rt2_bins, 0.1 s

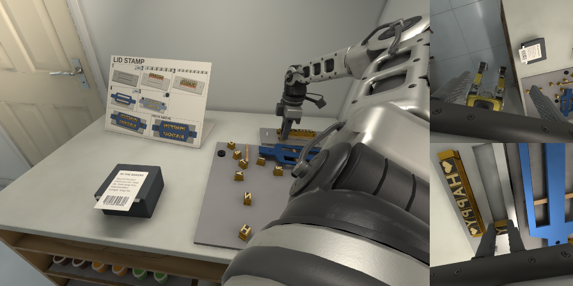R 226 -697 904, 0 0 -100, -47 88 0, 21. L 402 -42 1276, 0 0 -100, 0 -100 0, 110. Base. Head -55 35. Camera 91 -72 1279, 47 -67 -58, -82 -58 0

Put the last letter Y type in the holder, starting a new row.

0 128 128 127 128 128 128 227 128 128 128 128 128 128 0 128 128 128 128 128
